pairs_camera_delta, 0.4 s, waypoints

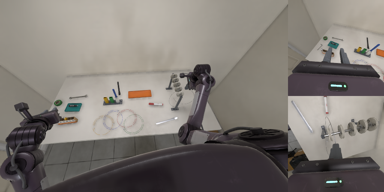R 315 -60 759, -2 39 92, 3 -92 39, 0. L -465 76 513, -43 -27 86, 89 -29 36, 26. Base. Camera 846, 0 -59 -81

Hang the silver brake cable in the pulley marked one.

R: position x=-20 y=+15 z=+7 rotation rx=-1.2 ry=+0.6 rz=+1.4 grip=+1 | L: position x=+0 y=+0 z=+0 rotation rx=+0.2 ry=+0.0 rz=-0.1 | base forward=-1 left=+0 turn_left=+0.0
